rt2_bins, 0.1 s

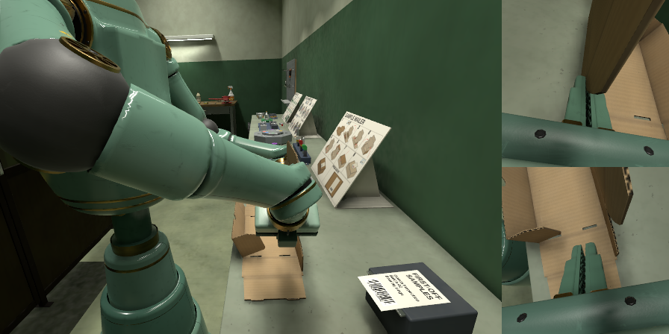R 406 -166 97, 2 62 -78, 100 -3 0, 3. L 441 110 60, 1 -91 -41, -100 -1 -1, 3. Base. Camera 357 -667 419, -3 95 -31, 100 2 -3

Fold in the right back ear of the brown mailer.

0 142 124 122 140 130 126 240 128 128 128 128 128 128 255 128 128 128
